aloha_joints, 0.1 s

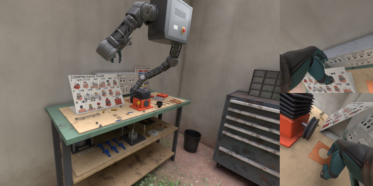R joints 21 24 -70 71 67 -32 -52, 351 -28 36, -2 0 -100, 18 98 0, 20, tips 16 22 106, 17 71 107, 6 43 74, -10 40 66. L joints 13 40 -40 139 5 -105 69, 396 179 393, 0 0 -100, -94 -35 0, 58, tips 15 -10 125, 23 -83 125, 6 -83 126, -10 -40 66. Torso joints 700. Base. Camera -636 908 425, 68 -70 -24, -70 -71 6
[0.231, 0.691, -0.701, 2.421, 0.089, -1.836, 1.210, 0.60, 0.015, -0.010, 0.125, 0.023, -0.083, 0.125, 0.006, -0.083, 0.126, -0.010, -0.040, 0.066, 0.365, 0.419, -1.228, 1.244, 1.165, -0.550, -0.913, 0.21, 0.016, 0.022, 0.106, 0.017, 0.071, 0.107, 0.006, 0.043, 0.074, -0.010, 0.040, 0.066, 0.700, 0.000, 0.000, 0.000]

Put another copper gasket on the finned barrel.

[0.230, 0.692, -0.701, 2.422, 0.089, -1.836, 1.210, 0.61, 0.015, -0.009, 0.125, 0.024, -0.084, 0.125, 0.006, -0.083, 0.126, -0.010, -0.041, 0.066, 0.359, 0.411, -1.231, 1.234, 1.161, -0.541, -0.915, 0.21, 0.016, 0.022, 0.106, 0.017, 0.071, 0.107, 0.006, 0.044, 0.074, -0.010, 0.040, 0.066, 0.700, 0.000, 0.000, 0.000]
